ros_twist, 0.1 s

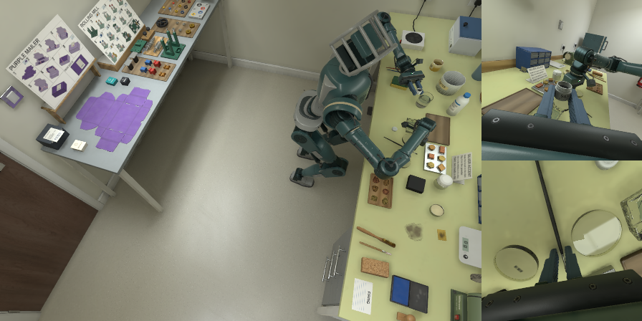R 443 -159 814, 5 -2 -100, 34 94 0, 13. L 401 85 975, 43 -90 -6, -90 -43 0, 24. Base. Camera -57 -1132 2184, -22 42 -88, 94 32 -8

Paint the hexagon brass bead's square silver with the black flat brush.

right_twist: {linear: {x: 0.003, y: -0.002, z: 0.029}, angular: {x: 0.00, y: 0.00, z: 0.00}}
right_gripper: {position: 0.019}
left_twist: {linear: {x: 0.000, y: 0.000, z: 0.000}, angular: {x: 0.00, y: 0.00, z: 0.00}}
left_gripper: {position: 0.000}
cmd_vel: {linear: {x: 0.000, y: 0.000}, angular: {z: 0.00}}
